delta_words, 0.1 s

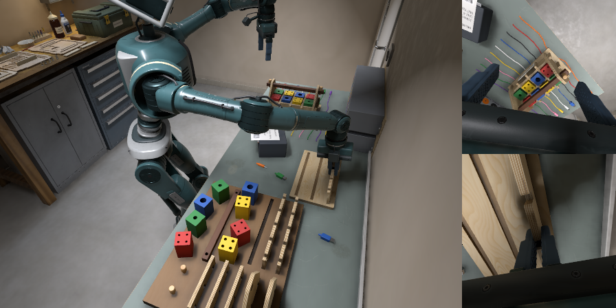R 344 708 725, 12 99 -5, 92 -13 -38, 9. L 126 436 1171, 0 100 0, -17 0 99, 110. Base. Camera 1599, -2 65 76, 100 3 0

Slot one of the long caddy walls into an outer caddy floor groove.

R right 3 down 5 near 1 tipaway 2 tipleft 4 close 9 L right 0
